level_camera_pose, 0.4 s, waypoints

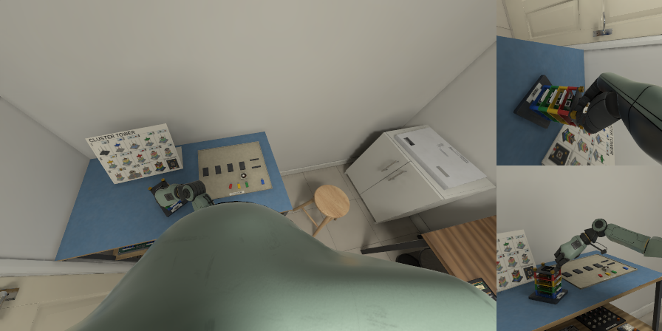R -395 784 331, -36 70 62, -86 0 -51, 0, tips 13 53 143, 22 66 148, 8 53 77, -13 50 68. Base. Camera 941, 0 85 53, 100 0 0
R401696333464570562414500449000t500500500i500500500m500500500r500500500 B500500500

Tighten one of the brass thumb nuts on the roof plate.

R402697333470570565409500458000t509514495i504478489r500500499
